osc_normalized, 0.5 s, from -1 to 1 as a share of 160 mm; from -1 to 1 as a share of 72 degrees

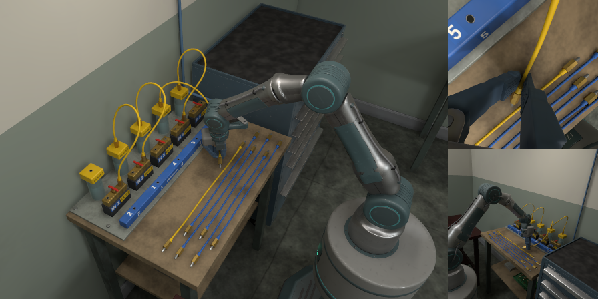R 613 -67 19, 5 -25 -97, -86 -51 9, 7. Base. Camera 175 866 1051, 30 -65 -70, -90 -44 3

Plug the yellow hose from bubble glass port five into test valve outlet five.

[0.013, -0.023, 0.189, 0.000, 0.000, 0.000, 1.00, 0.000, 0.000, 0.000]
